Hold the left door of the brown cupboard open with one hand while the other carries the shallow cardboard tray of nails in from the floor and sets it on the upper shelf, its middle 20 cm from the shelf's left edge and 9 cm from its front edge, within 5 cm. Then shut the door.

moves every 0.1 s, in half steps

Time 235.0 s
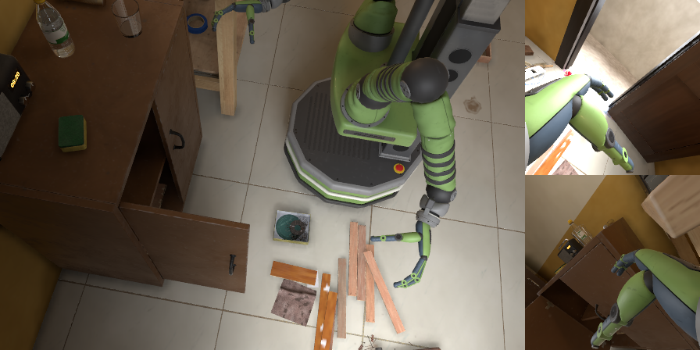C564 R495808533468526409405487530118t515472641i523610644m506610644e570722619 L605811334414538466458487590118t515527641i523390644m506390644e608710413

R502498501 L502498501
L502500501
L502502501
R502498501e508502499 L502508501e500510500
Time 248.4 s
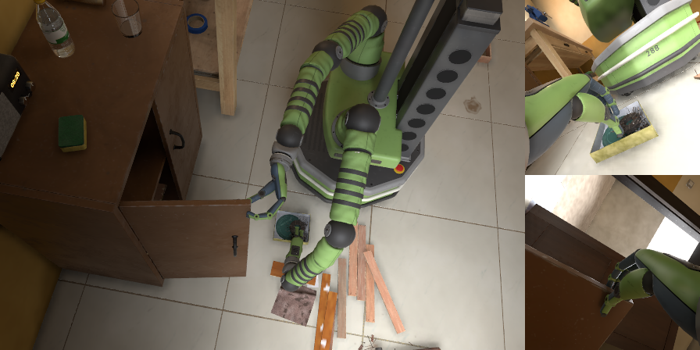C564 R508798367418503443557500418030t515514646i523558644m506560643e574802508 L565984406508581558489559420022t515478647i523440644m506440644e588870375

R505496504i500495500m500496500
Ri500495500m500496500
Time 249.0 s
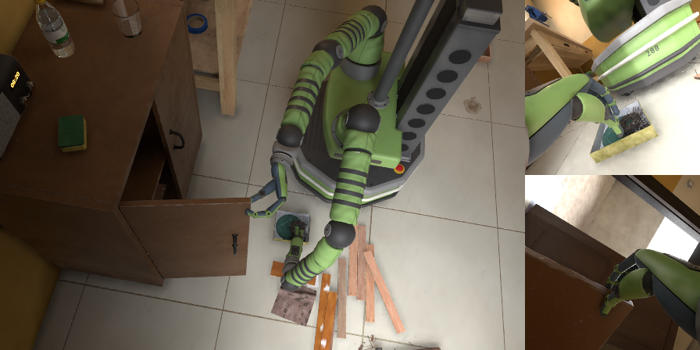C564 R508798367418503443557500418024t515513646i523552644m506552644e574801508 L565984406508581558489559420022t515478647i523440644m506440644e588870375

Rm500495500 L500508500
Rt500507501i499494498m500499499 L497524500
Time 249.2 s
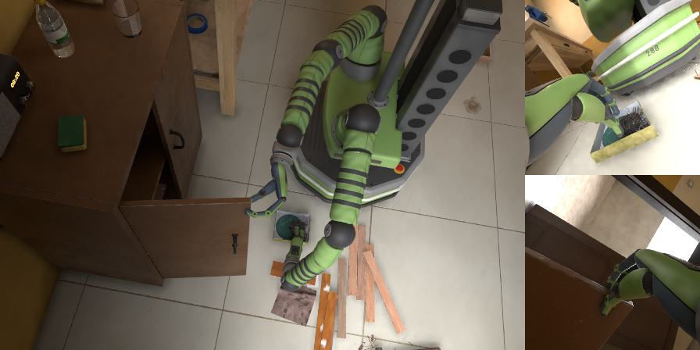C564 R508798367418503443557500418024t515513646i523553644m506551644e574801508 L565984406508581558489559420022t515478647i523440644m506440644e588870375

Rt501514501i498490496m500498497 L496540502
Rt501521501i498488495m500496496 L496548502
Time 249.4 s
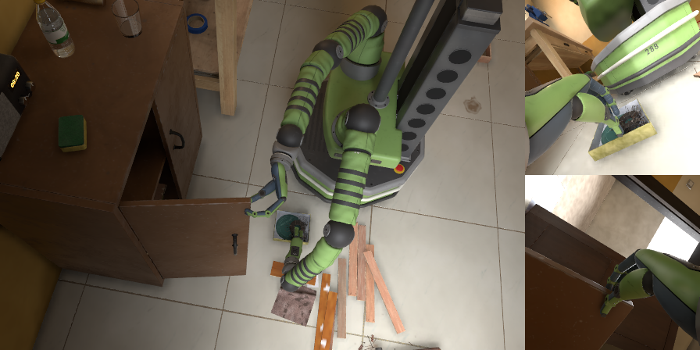C564 R508798367418504443557500418021t515515647i523551644m506551644e574801508 L565987406508581558489559420022t515478647i523440644m506440644e587873376

Rt501519501 L496548502t500497500i500501500m500501500
R503498502i498488495m500494497 L499548502t501486500i499508497m500504498
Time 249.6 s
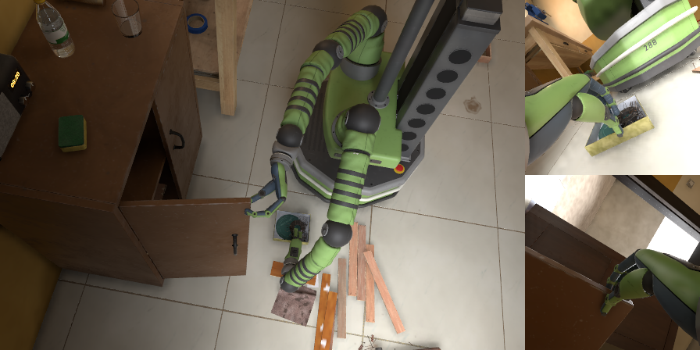C564 R508798367418504443557500418020t515516647i523551644m506551643e574801508 L565991406508581558489559420022t515477647i523441644m506440644e587877378

L499542502t500496500i500504500m500504500
L500534500t501486500i499508498m500505499
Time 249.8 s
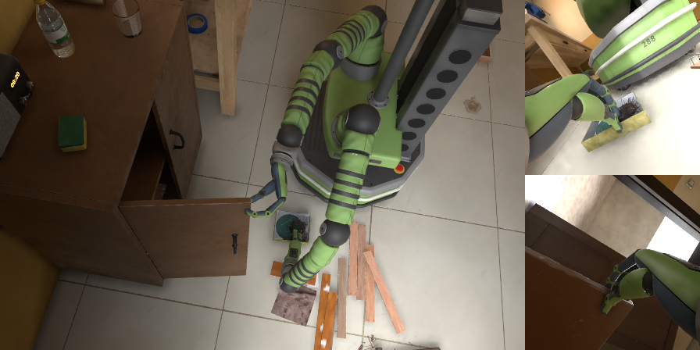C564 R508798367418504443557500418020t515516647i524550644m506551643e574801508 L565994406508581558489559420010t515469647i522446642m506443642e586881380

L500524500t501485499i499508498m500505499
L500516500t500504500i501498501m500500501
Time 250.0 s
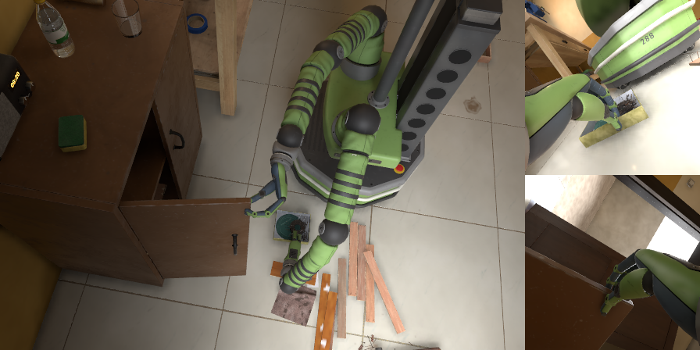C564 R508798367418503443557500418020t515516647i524550644m506551643e574801508 L565996406508581558489559420006t515467647i522447642m506445643e586884382

Lt499510499
Lt499512499i501498501
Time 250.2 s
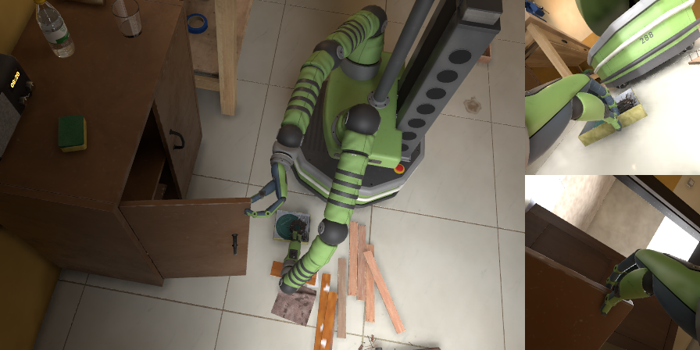C564 R508798367418503443557500418020t515516647i524550644m506551643e574802508 L565998406508581558489559420011t515470647i523445643m506445644e585885382

Lt500505499
L500500500t500503500
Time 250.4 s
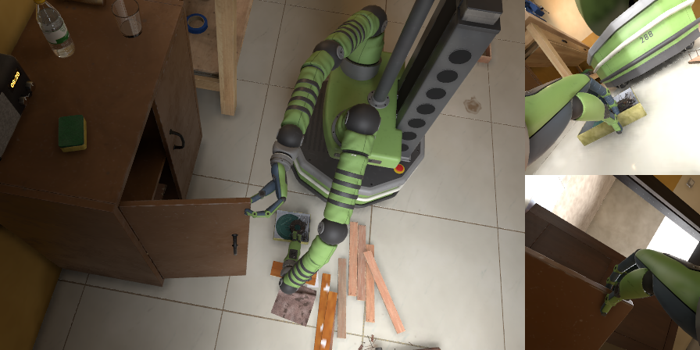C564 R508798367418503443557500418020t515516647i524550644m506551643e574802508 L565998406508581558489559420013t515472646i523444644m506445644e585885383

Lt500496500i500505500m500505500
hold
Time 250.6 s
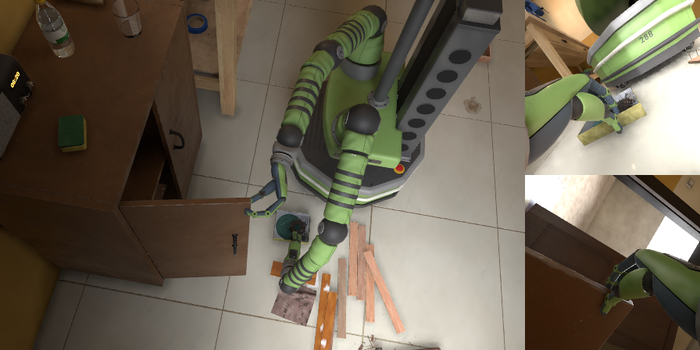C564 R508798367418503443557500418020t515516647i524550644m506551643e574802508 L565998406508581558489559420011t515471646i524445644m506445644e585885383

Lt500499500i500501500m500501500
Lt501489500i498505497m500502498
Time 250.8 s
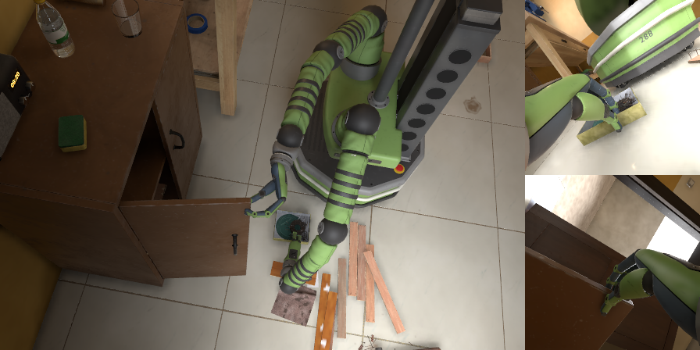C564 R508798367418503443557500418020t515516647i524550644m506551643e574802508 L565998406508581558489559420007t515469646i524448644m506448644e585885383

Lt501477498i497512494m500505496
Lt502468495i497517491m500509495
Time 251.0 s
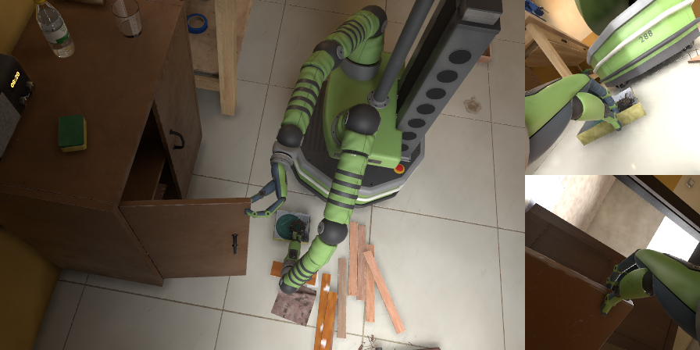C564 R508798367418503443557500418020t515516647i524550644m506551643e574802508 L565998406508581558489559420003t515466647i523448643m506448643e585885383

Lt503465493i497519490m499510494
hold
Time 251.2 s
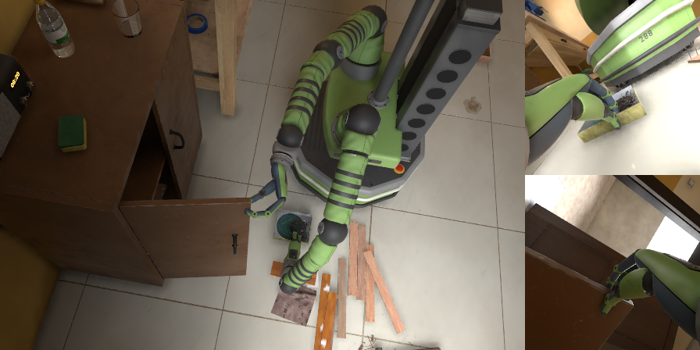C564 R508798367418503443557500418020t515516647i524550644m506551643e574801508 L565998406508581558489559420001t515464647i523449643m506448643e585885383

Lt503468493i495518492m499512495
Lt503472495i496513495m500511496
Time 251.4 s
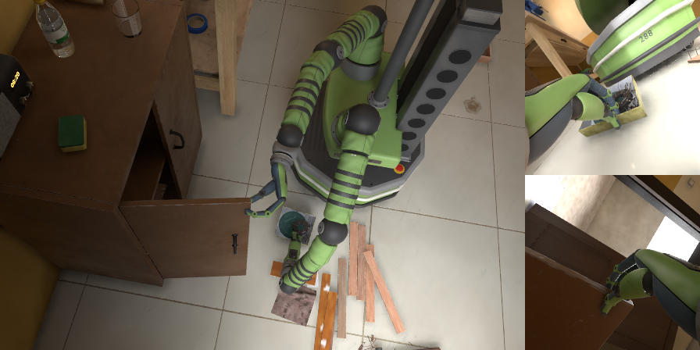C564 R508798367418503443557500418020t515516647i524550644m506551643e574801508 L565998406508581558489558419000t514464646i524452641m505448642e585885383

L500494500502500501500t504475496i497511496m500509497
L500488500t504478497i499510496
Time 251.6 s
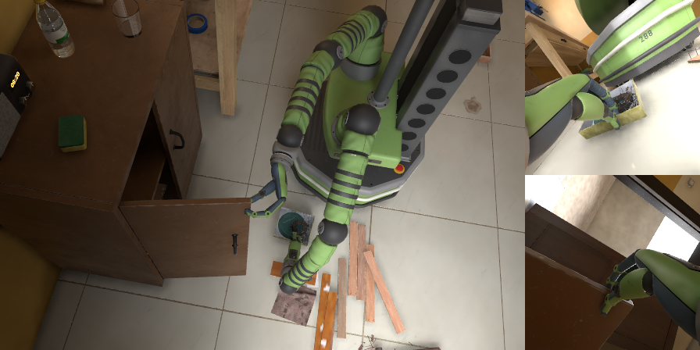C564 R508798367418503443557500418020t515516647i524550644m506551643e574801508 L565998406508581558489558419000t513464646i522451642m506449644e585885382

L500478500504498501500t504483498i498509496m500506497
L500468500507498501500t503486498i498508496m500506497
